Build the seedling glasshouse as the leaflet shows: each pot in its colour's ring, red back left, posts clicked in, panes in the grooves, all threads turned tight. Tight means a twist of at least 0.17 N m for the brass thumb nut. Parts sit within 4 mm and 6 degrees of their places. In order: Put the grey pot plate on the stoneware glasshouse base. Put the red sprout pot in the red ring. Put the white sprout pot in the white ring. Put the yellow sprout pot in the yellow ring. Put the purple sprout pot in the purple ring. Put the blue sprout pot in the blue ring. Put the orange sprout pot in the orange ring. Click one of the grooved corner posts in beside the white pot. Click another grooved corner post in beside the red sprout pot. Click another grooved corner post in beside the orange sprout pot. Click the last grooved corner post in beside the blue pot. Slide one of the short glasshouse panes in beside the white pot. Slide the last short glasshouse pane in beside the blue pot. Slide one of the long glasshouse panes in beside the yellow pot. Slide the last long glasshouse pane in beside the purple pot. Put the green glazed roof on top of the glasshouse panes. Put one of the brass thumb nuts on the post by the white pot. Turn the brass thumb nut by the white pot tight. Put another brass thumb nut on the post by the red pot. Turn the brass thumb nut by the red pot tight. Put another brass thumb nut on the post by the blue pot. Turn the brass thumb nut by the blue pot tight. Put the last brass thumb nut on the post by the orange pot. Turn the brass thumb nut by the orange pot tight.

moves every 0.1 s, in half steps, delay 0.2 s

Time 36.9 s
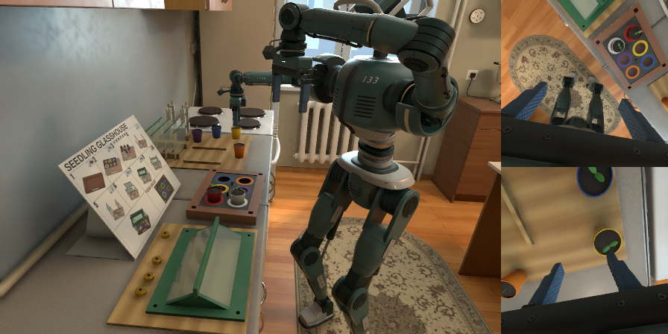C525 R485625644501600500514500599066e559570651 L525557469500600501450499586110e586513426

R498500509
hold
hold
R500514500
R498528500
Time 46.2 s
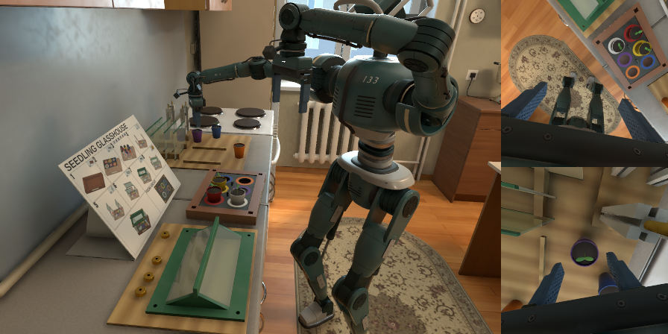C525 R437626637501600501466499594066e509556625 L525557469500600501450499586110e586513426

R500552500
R500546498
R500532500500500502500
hold
R500504500
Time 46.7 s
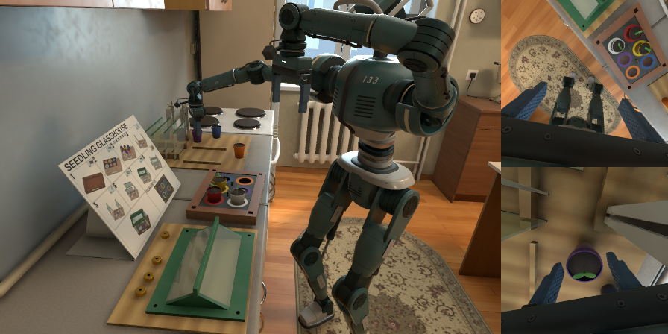C525 R437637637501600501466499594066e507560622 L525557469500600501450499586110e586513426

hold
R500500500500500500479
hold
hold
hold
hold
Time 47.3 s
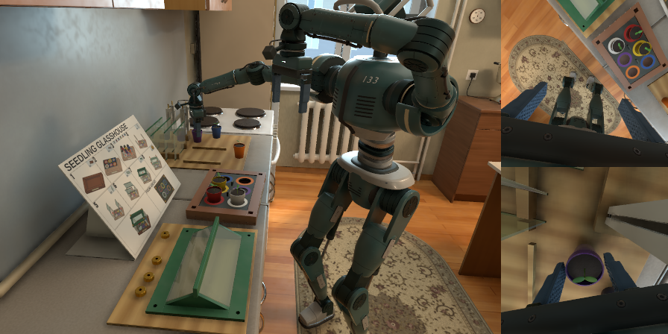C525 R437637637501600501466499594050e507560622 L525557469500600501450499586110e586513426

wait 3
R500482498
R502462491
R514440467
R526428440
R537436412
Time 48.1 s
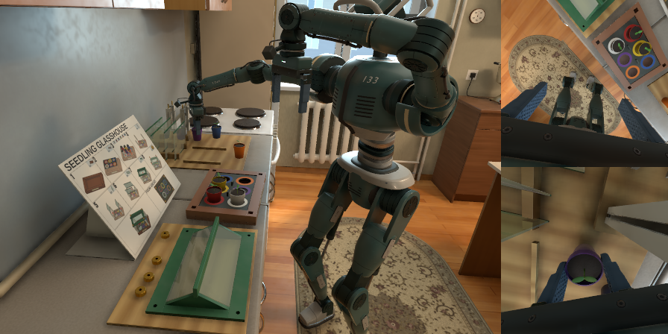C525 R438632635501600501466499594050e511557627 L525558469500600501450499586110e586513426

R547452392
R551470383
R553482380
R553490380
R553492378e488488488 Le502500500
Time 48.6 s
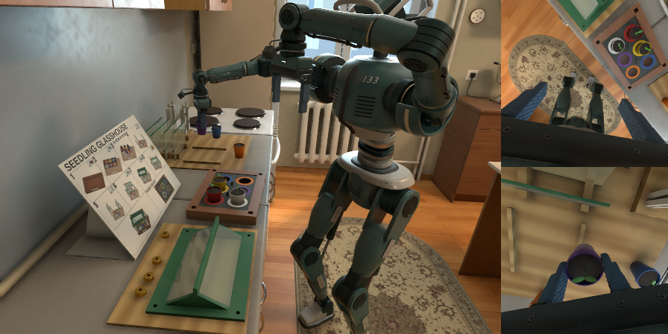C525 R449619609500600502466498594050e518554634 L525557469500600501450499586110e586513426

R552494376
R553492378
R555494378
R553494380
R553494378e455478443
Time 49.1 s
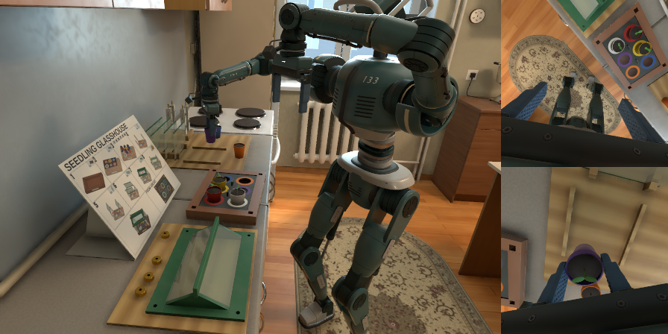C525 R462617577500600502466498594050e513551629 L525557469500600501450499586110e586513426

R551492379
R553492378
R553494380
R551494381e459478408
R551496381
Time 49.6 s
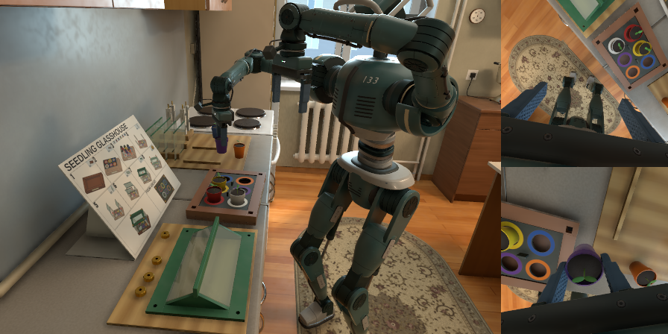C525 R476615544500600501466499594050e500546610 L525557469500600501450499586110e586513426

R551504383
R550518385
R544540398
R535556416
R521556449
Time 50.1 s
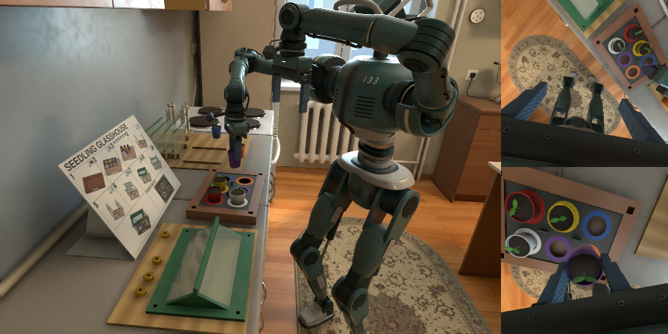C525 R490617513500600501466499594050e493545582 L525557469500600501450499586110e586513426

R509544480
R500526498
hold
hold
R500498500
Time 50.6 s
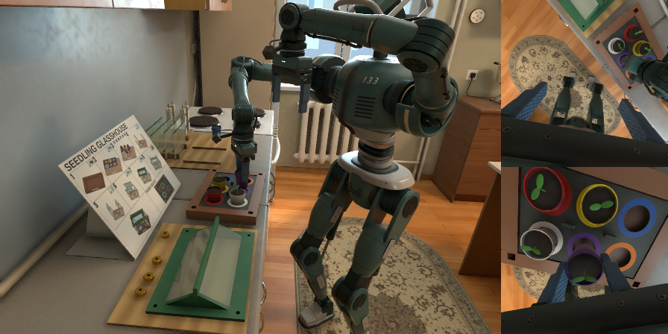C525 R494629503500600501466499594050e492550574 L525557469500600501450499586110e586513426

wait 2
R498510498
R498524498e500506490
R500534500
R500534500
R500526500
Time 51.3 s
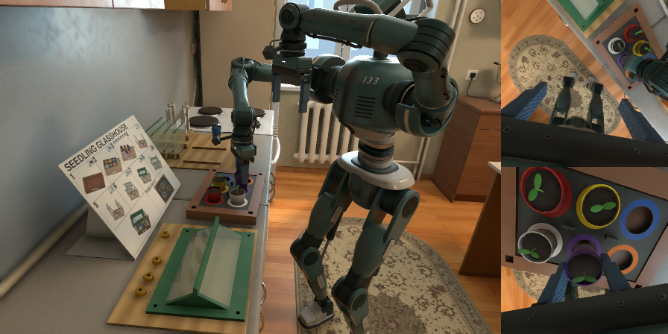C525 R493632503500600501466499594050e492551573 L525558469500600501450499586110e586514426

R500516500
R500506500
R500502500500500500513
hold
hold
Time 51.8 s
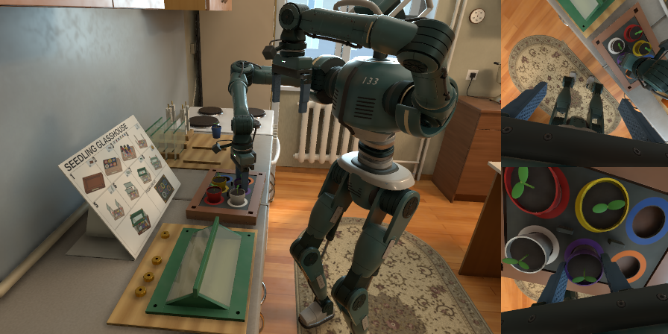C525 R493637503499600501466499594050e492553572 L525557469500600501450499586110e586514426

hold
hold
hold
R500482502
R499458506
R493426520
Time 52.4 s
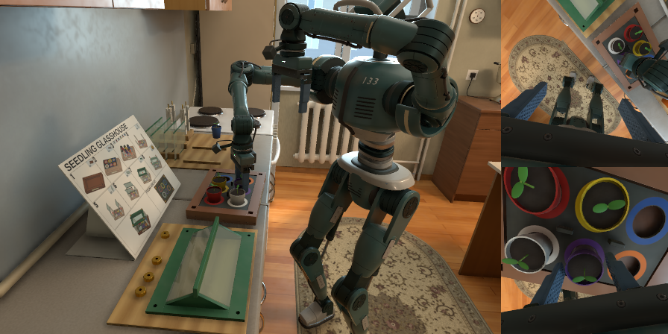C525 R493637503500600501466499594063e492553572 L525557469500600501450499586110e586514426

R490404543
R481410575
R475430604e520468610
R470460624e529488623
R469486630502500500503e539502623
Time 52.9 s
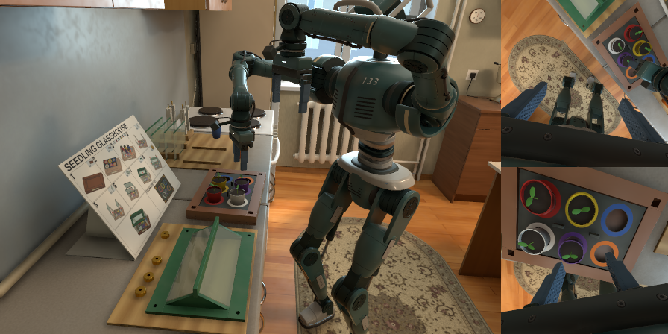C525 R490616515499600501466499594063e494543591 L525557469500600501450499586110e586513426

R469504632
R469512632
R468514634
R468516636
R468516634
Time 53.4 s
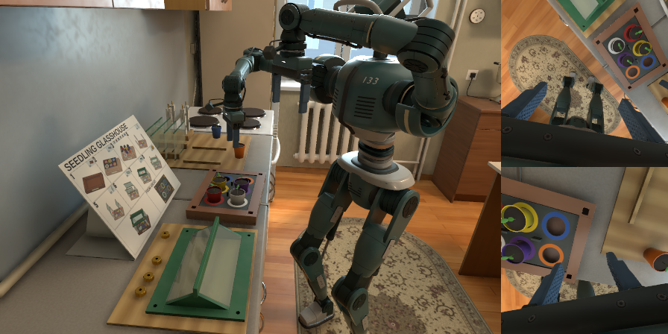C525 R482614550500600501466499594066e508548622 L525557469500600501450499586110e586513426

R468516632
R468516632
R469516632
R469514632
R468514632
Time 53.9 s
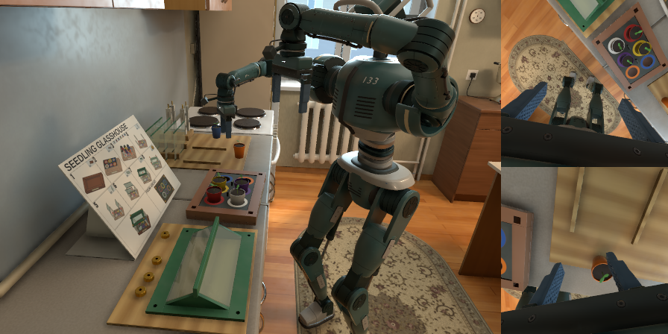C525 R474618586501600501466500594066e527557641 L525557469500600501450499586110e586513426

R467514630
R468516632e529514513
R468516632e515512505
R467514630500500500500e504506501
R468514626
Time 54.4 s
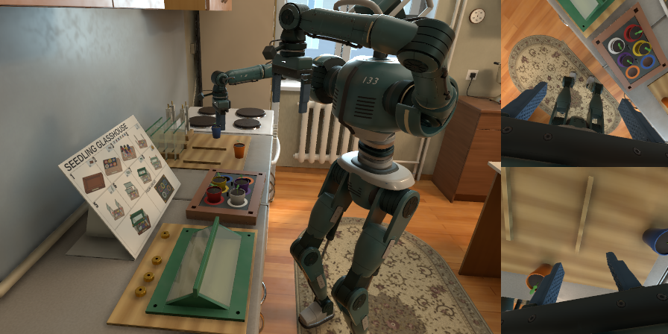C525 R466622621501600501466500594066e536561646 L525558469500600501450499586110e586513426

R471514617
R478510588
R484506554
R491502526
hold
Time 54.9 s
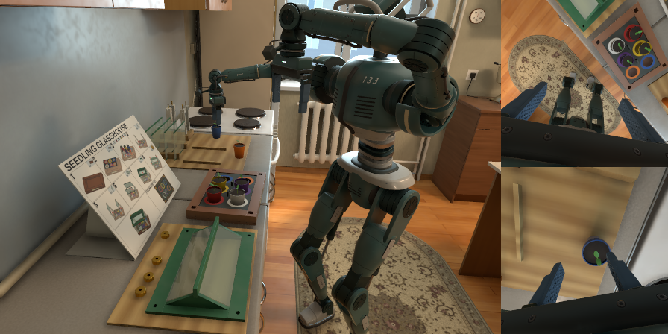C525 R460625650502600500466501594066e532559644 L525557469500600501450499586110e586513426

hold
hold
hold
hold
R500512500
